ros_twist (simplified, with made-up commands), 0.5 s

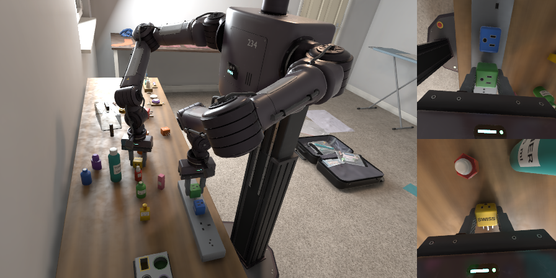R 370 -252 817, 0 -1 -100, 86 -51 0, 37. L 270 25 863, 0 0 -100, 97 -23 0, 37. Base. Camera 635 584 1480, -49 -70 -52, -85 52 11

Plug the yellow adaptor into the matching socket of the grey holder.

right_twist: {linear: {x: 0.000, y: 0.003, z: 0.096}, angular: {x: 0.01, y: 0.00, z: 0.01}}
right_gripper: {position: 0.001}
left_twist: {linear: {x: 0.000, y: 0.000, z: -0.043}, angular: {x: 0.00, y: 0.00, z: 0.00}}
left_gripper: {position: 0.000}
cmd_vel: {linear: {x: 0.000, y: 0.000}, angular: {z: 0.000}}
